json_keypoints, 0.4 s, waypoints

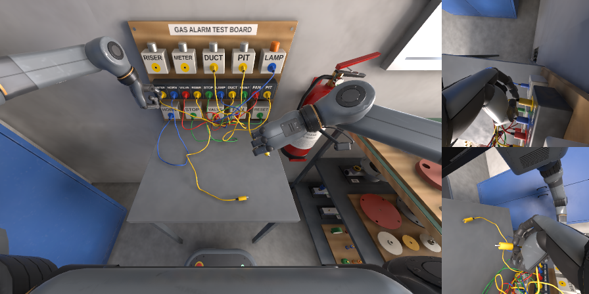R 412 -113 949, 45 35 -82, -51 85 9, 0, tips 17 38 107, 24 52 109, 6 44 69, -13 41 62. L 671 248 941, 56 -62 -55, 44 -34 83, 0, tips 13 -40 107, 24 -52 110, 6 -44 67, -13 -42 59. Base. Head 0 50. Camera 125 0 1282, 65 0 -76, 0 -100 0
{"right": {"points": [358.8, -155.2, 1047.3, 417.4, -121.4, 947.7, 407.2, -104.3, 949.5], "thumb": [16.5, 37.5, 107.4], "index": [24.4, 52.4, 109.1], "middle": [5.6, 43.9, 68.7], "ring": [-13.3, 40.7, 61.6]}, "left": {"points": [603.2, 322.3, 1007.0, 675.1, 244.7, 949.6, 666.3, 251.4, 932.9], "thumb": [13.1, -39.9, 106.8], "index": [24.3, -52.0, 109.8], "middle": [5.6, -44.1, 66.6], "ring": [-13.4, -42.0, 59.3]}, "base": [0.0, 0.0, 0.000], "head": [-0.001, 0.869]}

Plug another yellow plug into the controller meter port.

{"right": {"points": [360.3, -155.1, 1047.0, 418.7, -121.3, 947.3, 408.3, -104.0, 949.1], "thumb": [17.5, 40.7, 106.3], "index": [24.4, 49.1, 106.9], "middle": [5.6, 43.9, 68.6], "ring": [-13.3, 40.8, 61.9]}, "left": {"points": [610.5, 320.1, 1006.6, 683.2, 242.6, 949.8, 674.2, 249.4, 932.7], "thumb": [19.2, -52.9, 99.8], "index": [23.4, -36.1, 98.8], "middle": [5.6, -44.6, 65.0], "ring": [-13.4, -42.0, 57.1]}}
